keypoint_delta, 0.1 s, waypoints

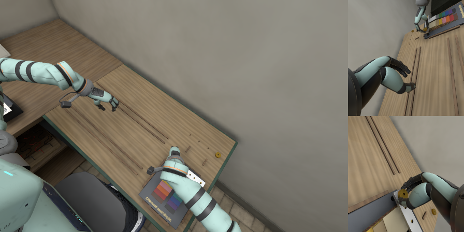R 67 676 191, -1 100 -1, 22 2 97, 19, tips 12 25 104, 20 56 105, 5 56 105. L -211 578 367, 0 100 0, -99 0 -12, 25, tips 13 -21 104, 20 -58 105, 5 -58 105. Base. Camera 1599, 10 85 51, 99 -11 0

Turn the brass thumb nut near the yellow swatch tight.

R499500499490500525512499482t500499500i500500499m500500500 L500500500495500499504500501t500500500i501500500m500500500 B500500500
